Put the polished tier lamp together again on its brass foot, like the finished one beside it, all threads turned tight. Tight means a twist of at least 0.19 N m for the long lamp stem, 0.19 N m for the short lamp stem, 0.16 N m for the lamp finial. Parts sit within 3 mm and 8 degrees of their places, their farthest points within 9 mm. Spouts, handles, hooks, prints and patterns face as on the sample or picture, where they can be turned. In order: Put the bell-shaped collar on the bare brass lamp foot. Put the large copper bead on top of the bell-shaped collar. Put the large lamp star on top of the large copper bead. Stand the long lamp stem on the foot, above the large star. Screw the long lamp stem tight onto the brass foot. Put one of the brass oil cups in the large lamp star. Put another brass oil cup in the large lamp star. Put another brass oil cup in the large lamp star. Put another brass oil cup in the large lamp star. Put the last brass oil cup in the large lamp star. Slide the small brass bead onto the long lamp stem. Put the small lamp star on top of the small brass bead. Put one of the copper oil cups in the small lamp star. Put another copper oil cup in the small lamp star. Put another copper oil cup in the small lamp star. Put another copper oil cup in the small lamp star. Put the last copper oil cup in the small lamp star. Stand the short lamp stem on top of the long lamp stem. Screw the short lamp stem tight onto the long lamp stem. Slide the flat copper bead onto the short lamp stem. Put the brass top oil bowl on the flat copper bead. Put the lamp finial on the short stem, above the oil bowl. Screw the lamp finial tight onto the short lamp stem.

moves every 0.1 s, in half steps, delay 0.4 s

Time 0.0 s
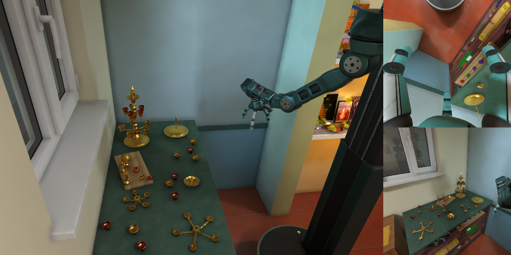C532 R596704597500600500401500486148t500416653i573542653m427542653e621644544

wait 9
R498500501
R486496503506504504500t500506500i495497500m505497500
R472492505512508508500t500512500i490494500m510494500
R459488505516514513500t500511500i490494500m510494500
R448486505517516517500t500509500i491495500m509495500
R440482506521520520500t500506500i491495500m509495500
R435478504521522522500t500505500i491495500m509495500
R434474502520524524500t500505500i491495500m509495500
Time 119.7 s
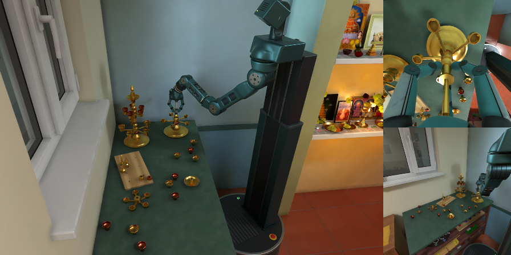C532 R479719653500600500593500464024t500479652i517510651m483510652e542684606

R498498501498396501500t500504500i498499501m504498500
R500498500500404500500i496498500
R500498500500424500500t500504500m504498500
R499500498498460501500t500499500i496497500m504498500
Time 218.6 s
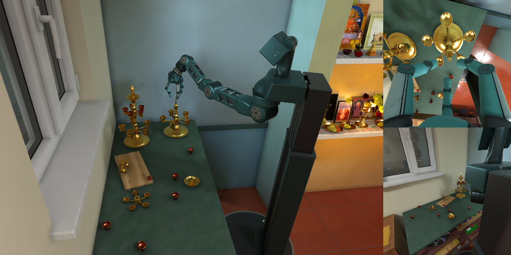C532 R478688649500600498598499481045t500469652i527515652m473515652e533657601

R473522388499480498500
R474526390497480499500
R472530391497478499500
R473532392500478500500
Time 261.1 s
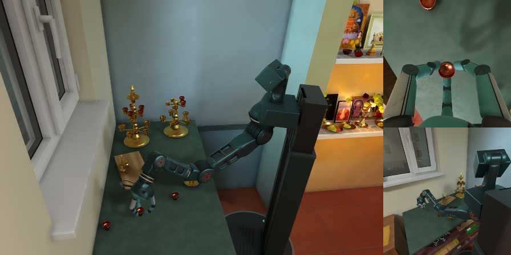C532 R450738459487599493558513581030t500477652i520512651m480512652e518719502

R497468608502516499500
R499466608502518499500
R502466609502518499500
R502468609500518500500
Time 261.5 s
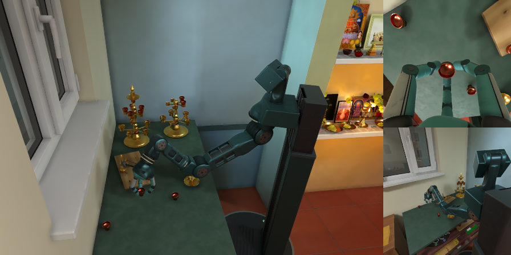C532 R448731482486599494567513573030t500477652i520512651m480512652e514720513

R504468608500518500500m511495496
R505468607500518500500m511495496
R510468608501518497500m511495496
R510468608501520497500m511495495
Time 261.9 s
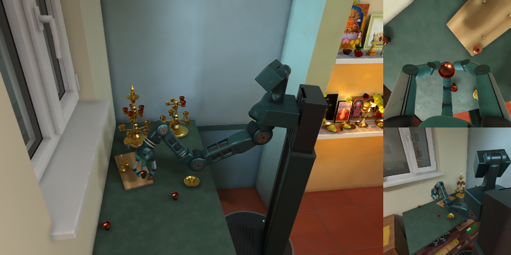C532 R448724505486599497575513564030t500477652i520512651m480512652e511719524

R512468607500520500500m511495495
R514468608500520500500m511495495
R516468607500518500500m511495495
R518468607502518499500i491495497m511495495
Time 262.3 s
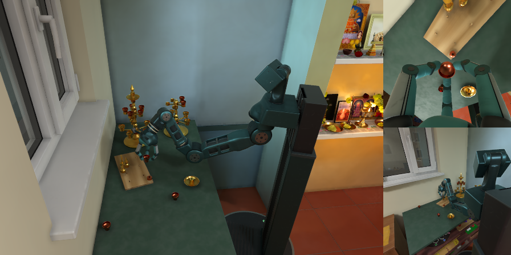C532 R449717528486599499583513554030t500477652i520512651m480512652e509717537

R518470607502520499500m511495495
R520470606502520499500t500509497m511495495
R522470607500520500500m511495495
R524470606500520500500m512495495
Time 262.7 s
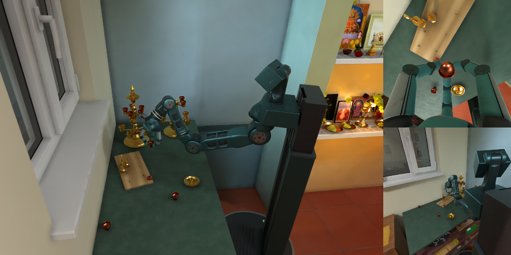C532 R452711551486599500590513541030t500477652i520512651m480511652e509712551

R526470606501520502500i491495496m512496495
R528470605503518501500m512496495
R530470604502518499500m512496495
R533470605500518500500m512496495
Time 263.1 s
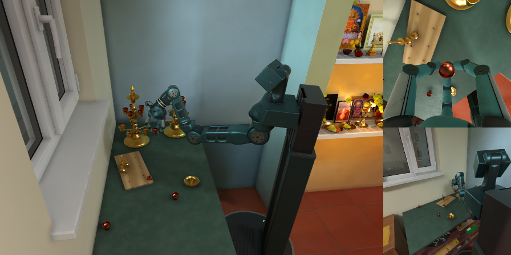C532 R456704573487599503595512528030t500477652i520512652m480511652e511706565

R534472603500518500500m512496495
R536472604500520500500m512496495
R538474603502518499500m512496495
R537474601503518501500m512496495
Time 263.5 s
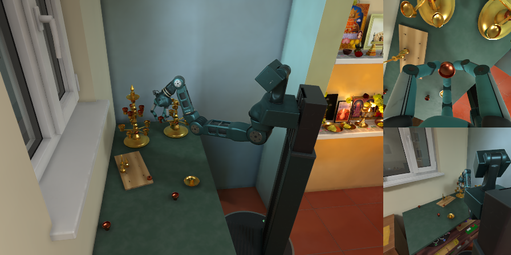C532 R461698596487599505598512515030t500477652i520512652m480511652e516699578

R538476597501516502500m512496495
R537480589500516500500m512496495
R530490572502512499500m512496495
R522502551503508501500m512496495
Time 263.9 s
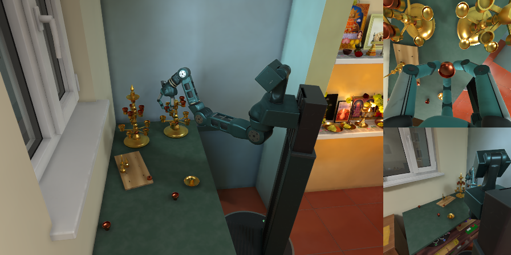C532 R468693618488599506599512501030t500477652i520512652m480511652e522691590

R510514526m512496495
R504520509500502500500m512496495
R500516500m512496495
Rm512496495
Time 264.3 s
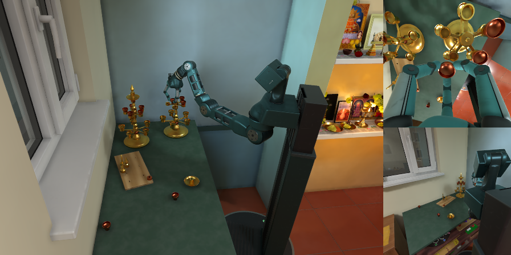C532 R476689637489599507599512491030t500477652i520512652m480511652e530683598

Rm512496495
Rm512496495
Rm512496495
Rm512496495
